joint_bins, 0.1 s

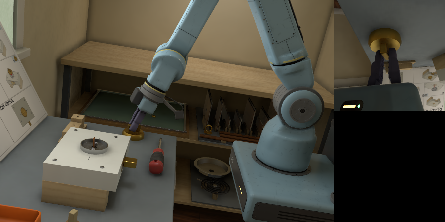R joints 3 25 10 134 1 0 -12, 483 54 32, 35 11 -93, -30 95 0, 10. Torso joints 488. Camera 413 990 411, -1 -95 -33, -99 -4 16

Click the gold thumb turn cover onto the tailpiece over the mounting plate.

127 121 130 123 124 144 124 0 128
